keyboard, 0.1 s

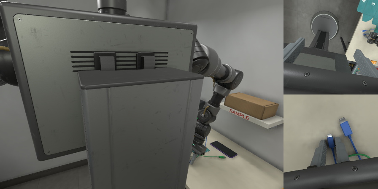R 303 638 685, -26 95 -16, -54 0 84, 21. L -105 13 589, 0 100 0, 91 0 42, 110. Base. Camera 653, 1 32 95, 100 -3 0

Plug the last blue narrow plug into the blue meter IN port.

R> x21
